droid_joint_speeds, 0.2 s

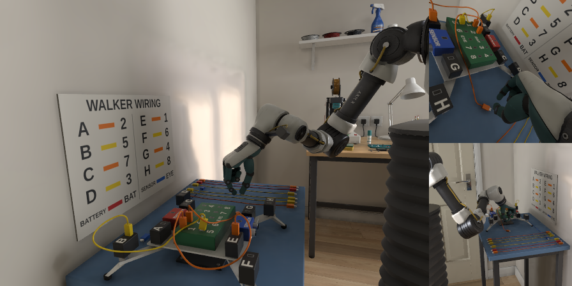R joints 1 30 112 10 -78 35, 445 -399 77, 1 -2 -100, 91 -42 2, 0, tips 16 37 122, 16 59 123, 6 43 71, -10 40 63, -21 39 58. Torso joints 370. Base. Camera 903 97 324, -60 -78 -16, -79 61 -4

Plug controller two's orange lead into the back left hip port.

[0.31, -0.63, -0.18, -0.92, -0.32, -0.77, 1.00, 0.000, 0.000, 0.000, 0.000, 0.000, 0.000, 0.000, 0.000, -0.013, 0.000, 0.000, -0.011, 0.001, 0.005, -0.008, 0.000, 0.000, 0.000, 0.00]
